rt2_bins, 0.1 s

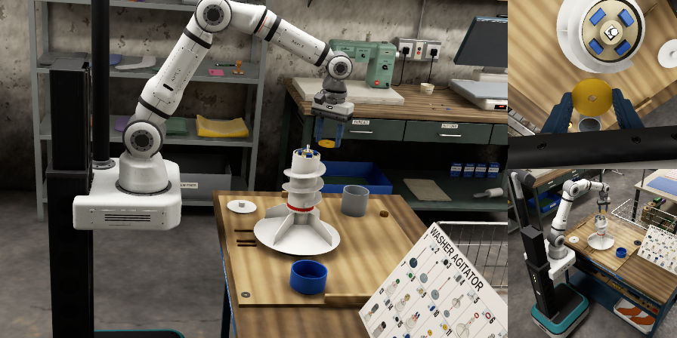R 587 -60 324, 0 1 -100, -79 61 0, 49. Base. Camera 88 -1752 917, 16 91 -37, 99 -13 9

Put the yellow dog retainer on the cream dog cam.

0 115 120 134 128 128 128 152 128 128 128
